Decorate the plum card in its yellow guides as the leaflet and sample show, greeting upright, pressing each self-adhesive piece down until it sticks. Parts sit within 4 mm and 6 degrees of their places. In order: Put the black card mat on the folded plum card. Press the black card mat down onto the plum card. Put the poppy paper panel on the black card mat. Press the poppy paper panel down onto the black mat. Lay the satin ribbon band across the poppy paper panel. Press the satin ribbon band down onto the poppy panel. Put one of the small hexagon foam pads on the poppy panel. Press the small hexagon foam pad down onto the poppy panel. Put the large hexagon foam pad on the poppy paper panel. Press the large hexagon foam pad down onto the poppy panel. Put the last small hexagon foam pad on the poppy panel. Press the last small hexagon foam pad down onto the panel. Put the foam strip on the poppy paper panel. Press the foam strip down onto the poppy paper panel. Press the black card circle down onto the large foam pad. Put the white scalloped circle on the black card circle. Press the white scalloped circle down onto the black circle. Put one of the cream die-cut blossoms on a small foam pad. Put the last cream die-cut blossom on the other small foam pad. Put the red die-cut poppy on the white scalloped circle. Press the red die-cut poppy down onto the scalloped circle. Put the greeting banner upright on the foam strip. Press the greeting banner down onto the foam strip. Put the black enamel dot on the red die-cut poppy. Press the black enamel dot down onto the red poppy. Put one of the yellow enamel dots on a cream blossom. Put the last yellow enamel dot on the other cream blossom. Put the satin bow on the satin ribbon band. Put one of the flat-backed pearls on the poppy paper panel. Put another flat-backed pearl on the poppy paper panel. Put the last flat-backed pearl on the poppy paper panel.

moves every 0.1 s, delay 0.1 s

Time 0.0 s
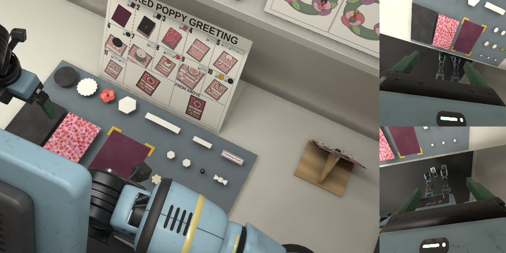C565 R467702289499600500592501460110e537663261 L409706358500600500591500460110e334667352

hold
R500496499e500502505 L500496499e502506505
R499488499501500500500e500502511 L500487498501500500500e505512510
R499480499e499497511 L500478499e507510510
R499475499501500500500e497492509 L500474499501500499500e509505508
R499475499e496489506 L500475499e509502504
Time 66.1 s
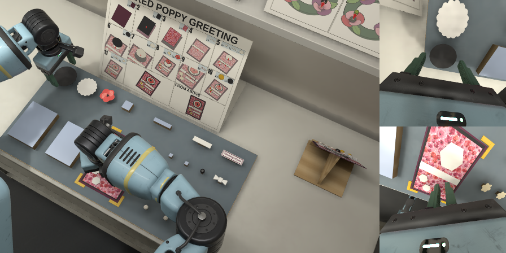C565 R450769342499600500597500523020e504705291 L403769419500600500453500412079e349719363

R542500516500483500500
R542500516500483500500
R542501515500482500500
R542500515500482499500
R542500516500483499500
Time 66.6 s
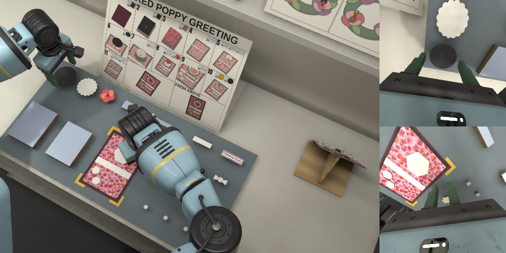C565 R473769350499600500585501553023e511703286 L403769419500600500453500412079e349718363

R542500516500483500500
R542500515500482500500
R543500515500482500500
R542500516500482499500
R541500516500483499500
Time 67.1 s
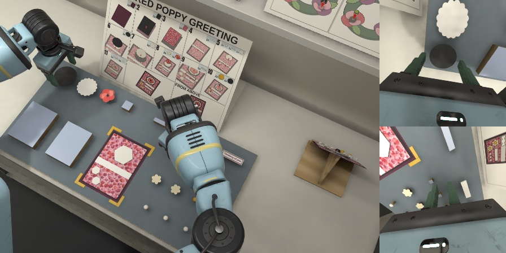C565 R496769358499600499563501577023e512702285 L403769419500600500453500412079e349718363

R539499515500484500500
R524499509500489500500
hold
hold
R500500500
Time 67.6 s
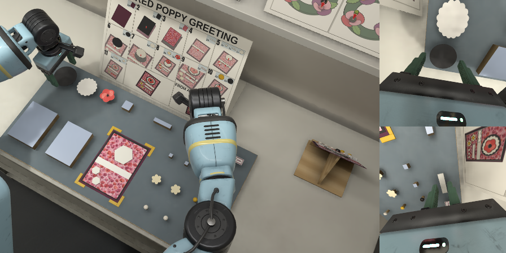C565 R508769363499600499547501588023e508703288 L403769419500600500453500412079e349718363

hold
R500502500
R500507500e500500500
R500511500e499502501
R500509500e499503500
R499505500e499502500
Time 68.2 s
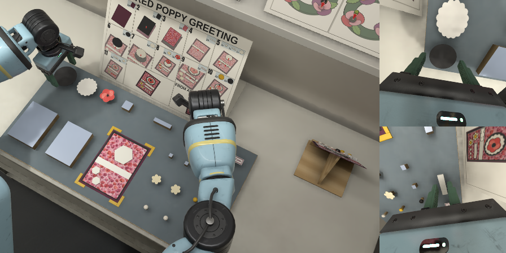C565 R509772363499600499547501588023e508703288 L403770419500600500453500412079e349719364

Re499501499
R500501500
hold
hold
hold
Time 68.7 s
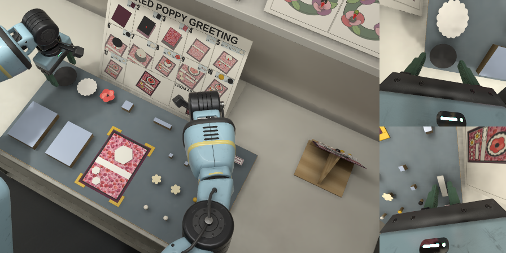C565 R509773363499600499547501588023e507704289 L403769419500600500453500412079e349719363

R500500500501500500488
hold
hold
hold
hold
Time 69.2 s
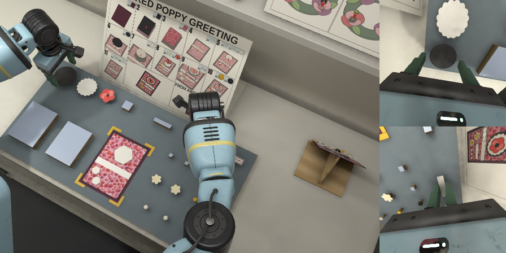C565 R509773363499600500547500588014e508704288 L403769419500600500453500412079e349719363

hold
R500497500
R500491500
R489489496
R470494488
R457498482
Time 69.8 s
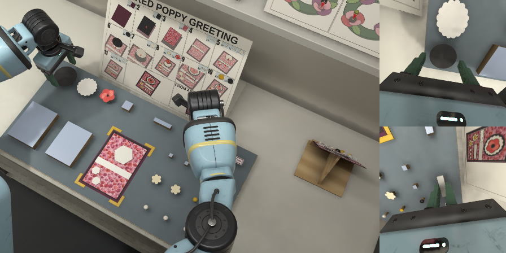C565 R507770363499600500547500588014e509702287 L403769419500600500453500412079e349719363

R453499480
R453500480e504497496
R452501480
R452500480
R452501480
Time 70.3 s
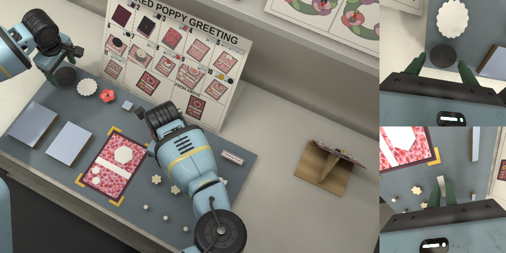C565 R483769353500600501547500588014e513701284 L403769419500600500453500412079e349718363

R452500480
R453499481e491500509
R453503481e488501511
R453508481
R463509484
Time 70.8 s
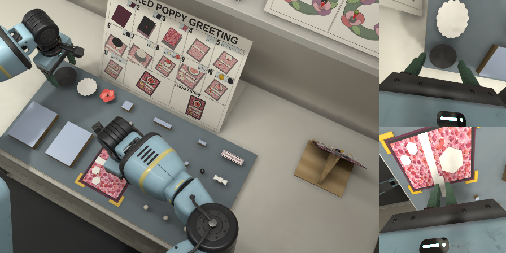C565 R457770342500600500547500588014e509703288 L403769419500600500453500412079e349718363

R482505492
hold
hold
hold
hold
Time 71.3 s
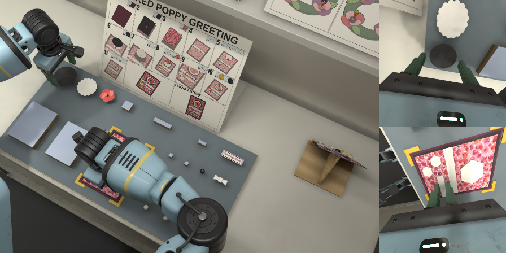C565 R447772338500600500547500588014e505705290 L403769419500600500453500412079e349718363

R500506500
R500512500
R500511500
R500505501
R500502500
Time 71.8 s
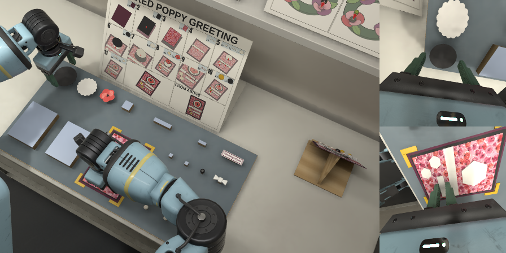C565 R447776338500600500547500588014e505707290 L403769419500600500453500412079e349718363

R500501500500500500505
hold
hold
hold
R500499499
R500495499
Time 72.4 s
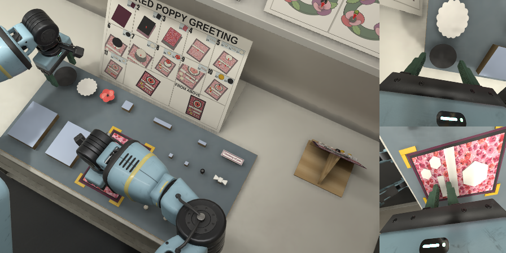C565 R447776338500600500547500588019e505707290 L403769419500600500453500412079e349718363

R500490500
R500491501
hold
hold
R500500500500500500481
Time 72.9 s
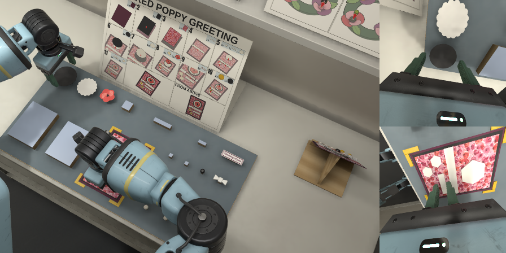C565 R447773338500600500547500588019e505706290 L403769419500600500453500412079e349718363

hold
hold
hold
hold
R501503500
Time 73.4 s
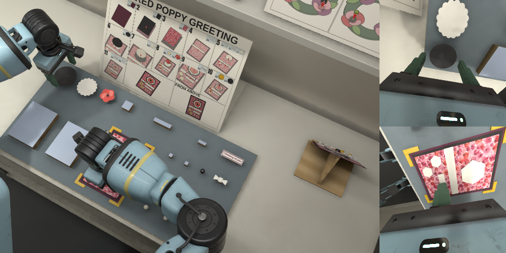C565 R447773338500600500547500588000e505706290 L403769419500600500453500412079e349718363

R500507500
R500509500
R500508500
hold
hold
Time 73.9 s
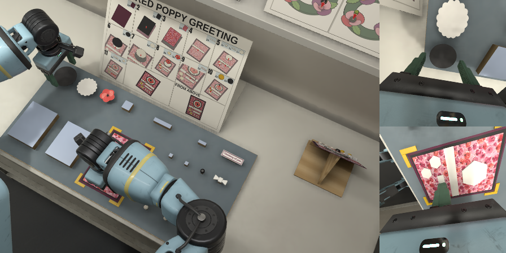C565 R447776338500600500547500588000e505707290 L403769419500600500453500412079e349718363

hold
hold
R500494500 L500507500
R502485499500501500500 L500513499
R510482498500507500500e510487495 L499511499
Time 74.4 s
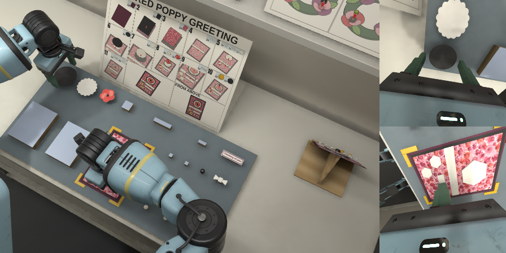C565 R447774338500600500547500588000e505707290 L403772418500600500453500412079e349719363

R520487496500514500533 L499505500
R524493495500517500500
R525498494500518500500 L501501500500500500491
R525500495500518500500
R525500495500517500500
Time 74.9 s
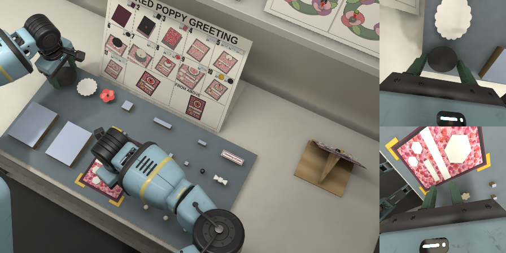C565 R459769335500600500569500572033e512703284 L403774418500600500453500412070e349720363

R525500494499517500500
R524500494499517500500
R524501494500517500500
R524501495500517500500e512497484
R525500495500517500500
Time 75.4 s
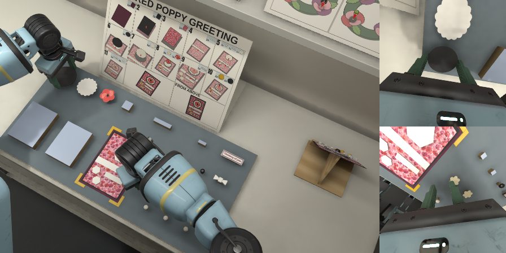C565 R472769332499600500589501546033e520703276 L403774418500600500453500412070e350720363

R525499495500518500500
R525501494500518500500 L500499500
R525500495500517500500 L500497500
R525500495500517500500 L500494500
R523501495500516500500 L500493500
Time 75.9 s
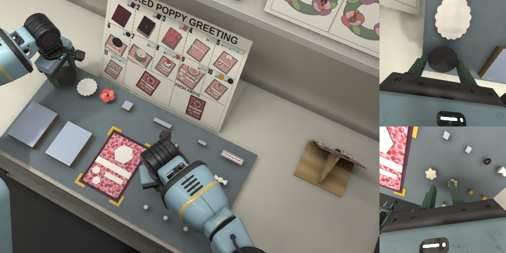C565 R485769330499600500599501515033e525703267 L403773418500600500453500412070e350720363

R514501497500510499500 L500492500
R505500499 L501493498
R500500500 L511495485
R500500500500500500500 L522498471e499506498
L528499463e502508497
